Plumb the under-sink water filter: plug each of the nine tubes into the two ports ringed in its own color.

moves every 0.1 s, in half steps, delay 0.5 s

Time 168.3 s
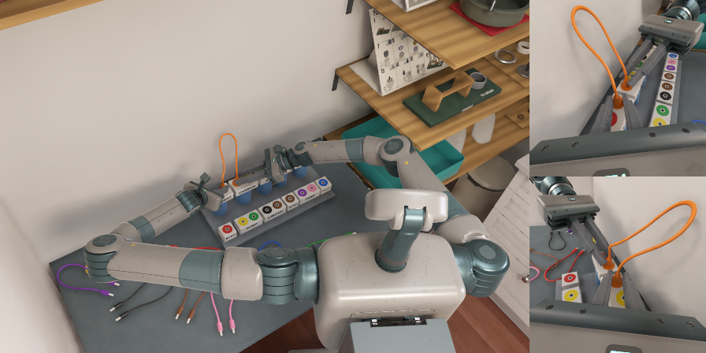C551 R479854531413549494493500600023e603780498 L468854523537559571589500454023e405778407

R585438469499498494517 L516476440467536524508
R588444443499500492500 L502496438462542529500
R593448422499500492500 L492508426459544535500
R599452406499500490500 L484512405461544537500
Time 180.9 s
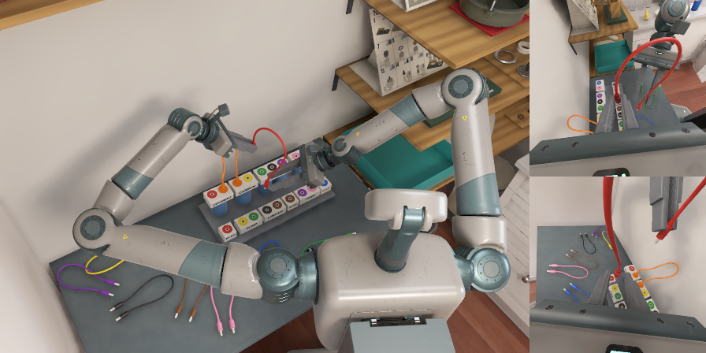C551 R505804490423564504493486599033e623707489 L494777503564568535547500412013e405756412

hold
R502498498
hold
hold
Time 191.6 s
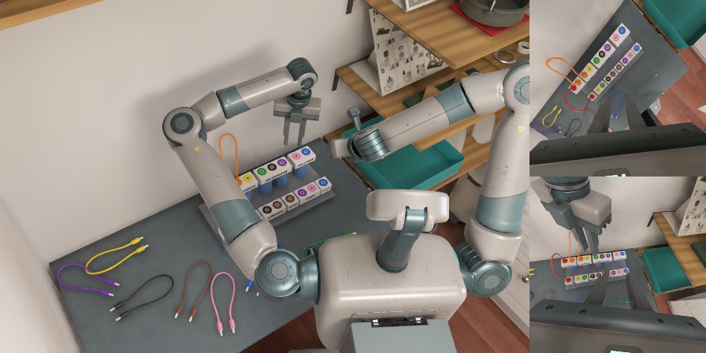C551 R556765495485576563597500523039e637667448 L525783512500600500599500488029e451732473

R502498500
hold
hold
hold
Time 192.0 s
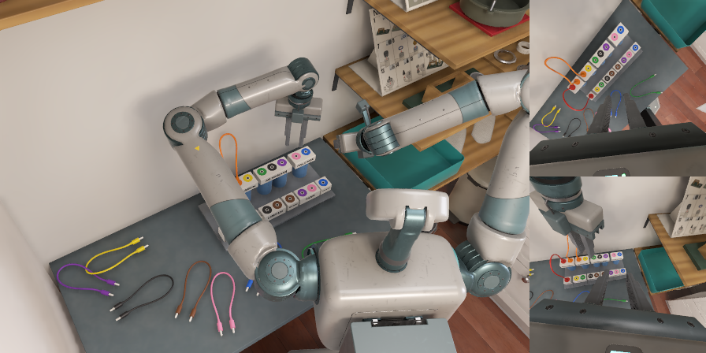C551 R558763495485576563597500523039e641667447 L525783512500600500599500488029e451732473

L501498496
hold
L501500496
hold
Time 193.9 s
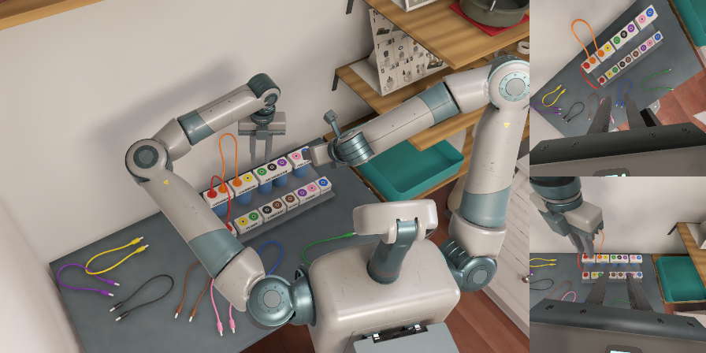C551 R527763480471576558590500544039e616667451 L491783488500600500599500511029e425732430

B492505531
B496503516
hold
hold
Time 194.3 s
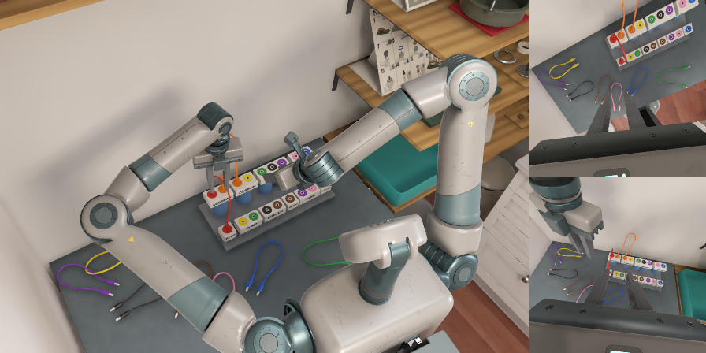C551 R503763460461576551579500561039e596667451 L465783461500600500595500530029e413732393

hold
hold
hold
R503500496 L503498496
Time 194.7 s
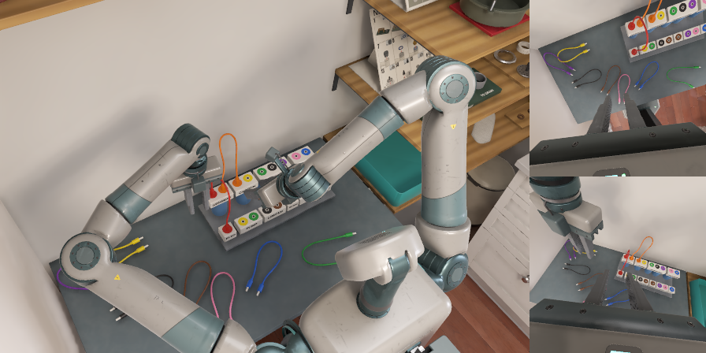C551 R494762451457576548574500567039e590667450 L457783450500600500593500538029e411732381

R502508498e497512506 L502508498e501512504
R504522503e497528506 L504522501e501526504
R504538501e497542506 L504540501e501542504
R504552501e493550505 L502552500e499552504
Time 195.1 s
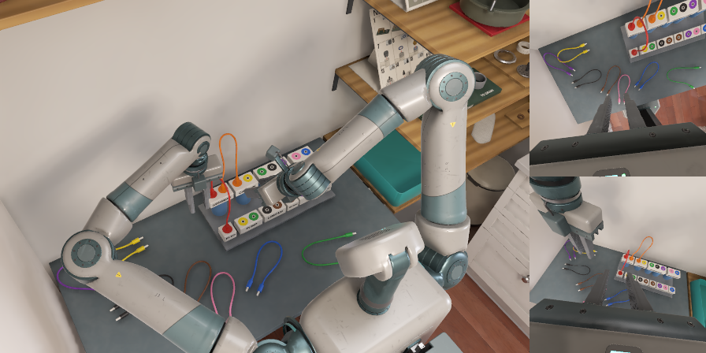C551 R495763453456576548574500567039e590667450 L458783451500600500593500538029e411732381

R502558498e491552507 L502558498e500556502
R502554498e493552505 L502554498e500554502
R503548496e497552506 L502548498e500552502
R504544499e499552504 L504544499e502550502
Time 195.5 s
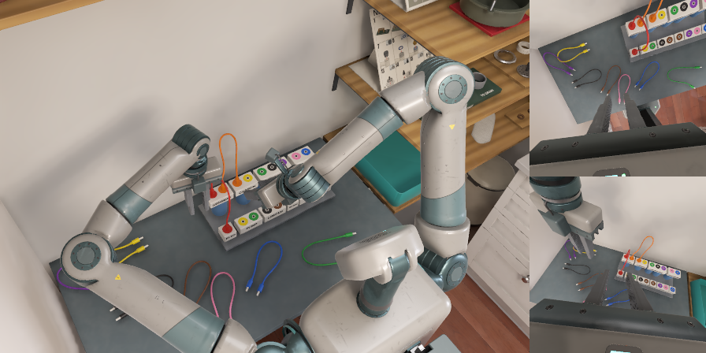C551 R495765452457576548574500567039e590671450 L457786450500600500593500538029e411736381

R504546499e499552504 L504544499e502550502
R504546499e499552504 L504546499e502550502
R502546498e499552504 L502546498e501552504
R502546498e499552504 L502546498e501552504
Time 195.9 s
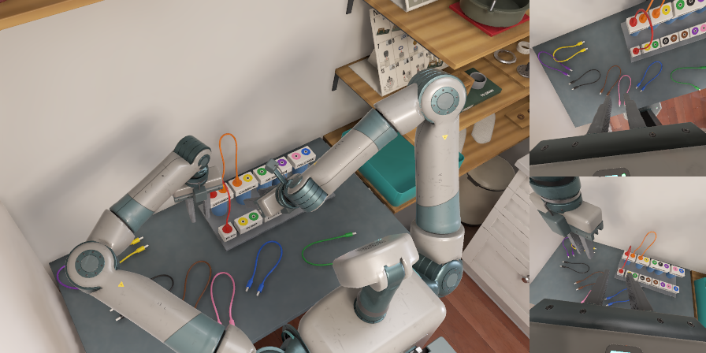C551 R495776452457576548574500567039e589680450 L457797450500600500593500538029e411745381

R502538498e504550503 L502538498e502548502
R502526498e506540503 L502526498e504534503
hold
hold
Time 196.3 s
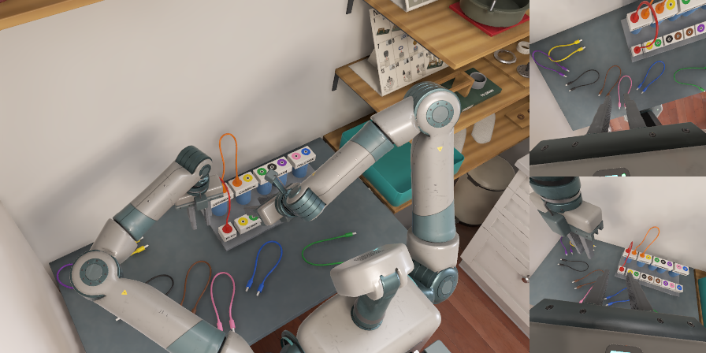C551 R495784452456576548574500567039e589689450 L458805450500600500593500538029e411754381

hold
hold
L502500500
hold
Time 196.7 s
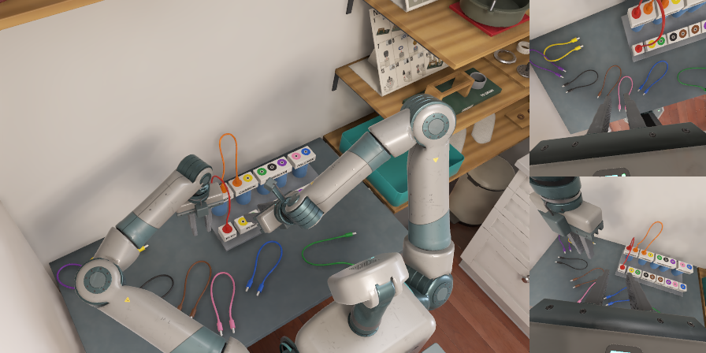C551 R495791452457576548574500567039e591696450 L457812450500600500593500538029e411761381

hold
L502502502498496498500
L499508508497490494500
L496520516496480487500
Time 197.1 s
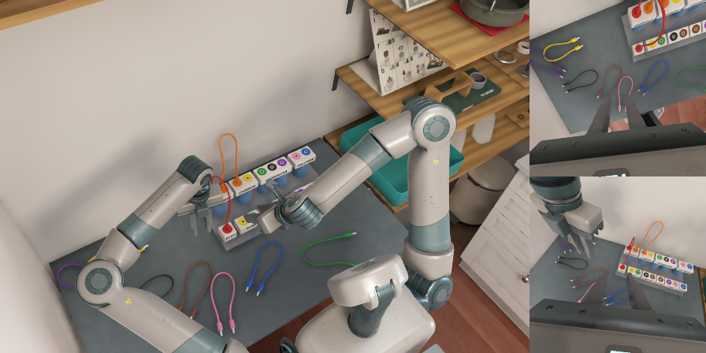C551 R495791452456576548574500567039e590696450 L457812450500600500593500538029e411761381

L491530525494472483500e497520506
L484542532491462479500e497526508
L477550539489454474500e497530510
L470560546488446472500e495540507
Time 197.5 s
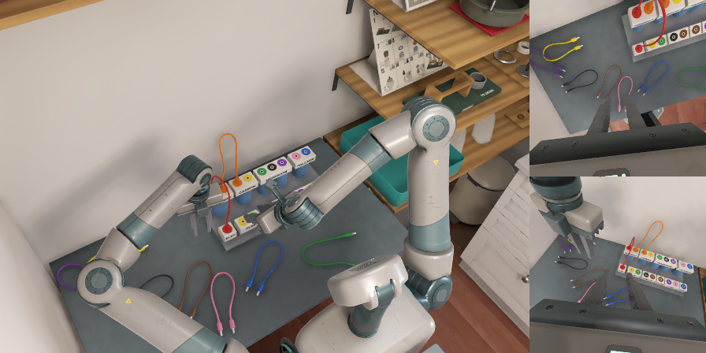C551 R495791452457576548574500567039e590696450 L457813451502600499592499540029e411761382

L459568551488438470500e495544509
L448576556486430472500e497546510
L436582556486426472500e496552512
L422588554485422474500e497554510
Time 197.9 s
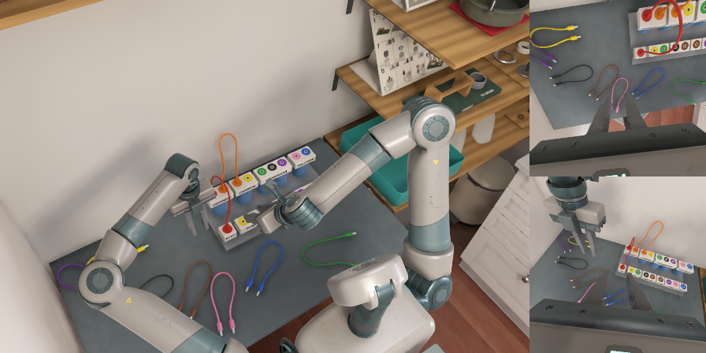C551 R495791452457576548574500567039e590696450 L454820457515599495580490559029e411766383

L411592551487422476500e497552508
L399596545489420480500e496554503
L392596536488422484500e498554502
L387592527489426488500e499550504
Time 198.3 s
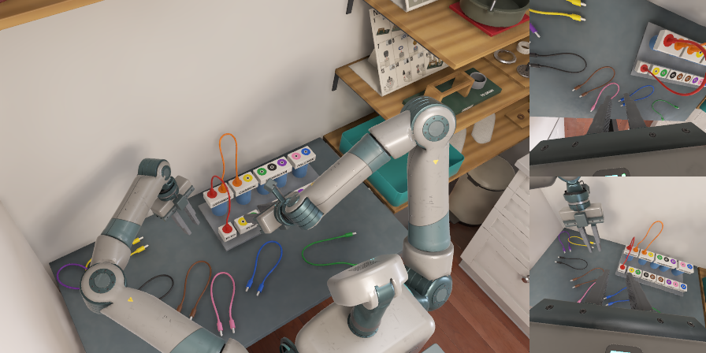C551 R495791452457576548574500567039e590696450 L445833467535594497546486587029e410774384

L388584519491432491500e499546504
L394574510493438495500e500540500
L405564503492446497500e503536504
L417552499494454499500e503530504
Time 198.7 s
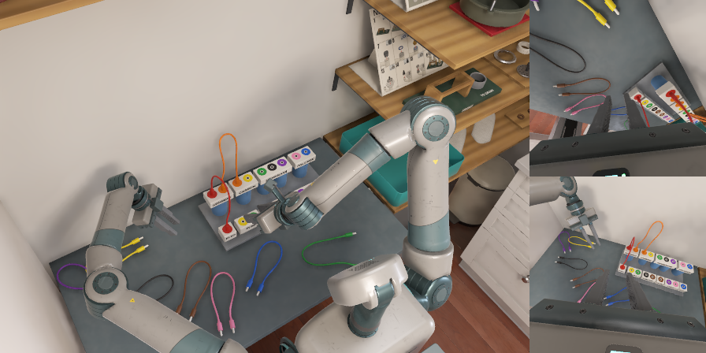C551 R495791452456576548574500567039e590695450 L427851475547588509497491600029e409783385

L436540497496464499500e504526503
L456526496498476500500e504520503
L476514495500486502500e499510504
L492502497500494502500
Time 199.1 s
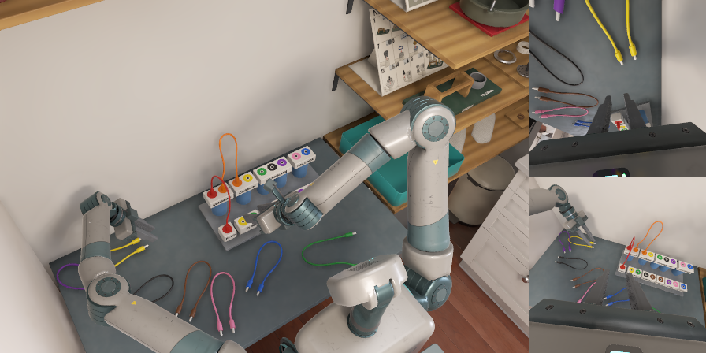C551 R495791452457576548574500567039e591696450 L407865478545586523458498591029e409791385

hold
hold
hold
L502506500
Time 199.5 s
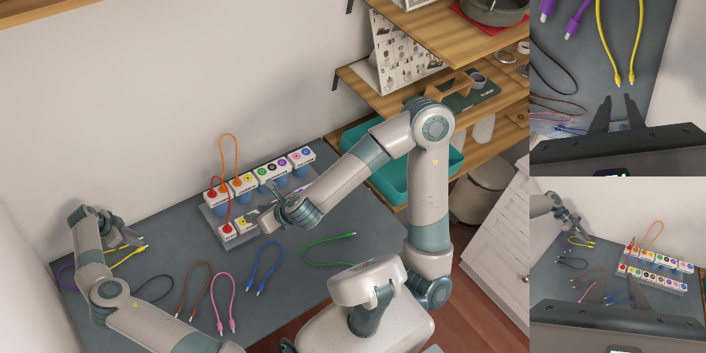C551 R495791452457576548574500567039e591696450 L397872477542586529443500582029e409794384

L504516501
L504530501
R504498501 L504540503
L502548502
L502550502
